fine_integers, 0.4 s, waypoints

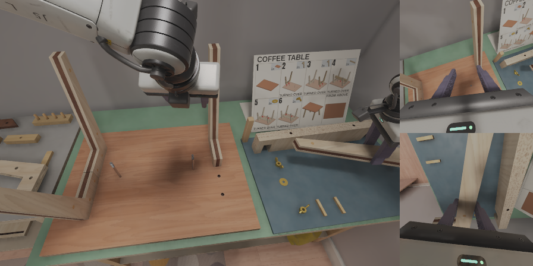R 463 -526 127, -3 -31 -95, 99 -13 1, 47. L 501 25 299, 58 -5 -82, -7 -100 0, 62. Base. Head 0 50. Camera 147 0 595, 65 0 -76, 0 -100 0
46284,-52561,12737,21887,19163,-3401,4677,50058,2543,29898,29659,-1062,9455,6180,0,0,0,-6,8679

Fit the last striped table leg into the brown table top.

45437,-44562,18101,23977,19864,-849,3693,41052,790,31537,28903,-4142,9062,6180,-3,3,3,-36,8672
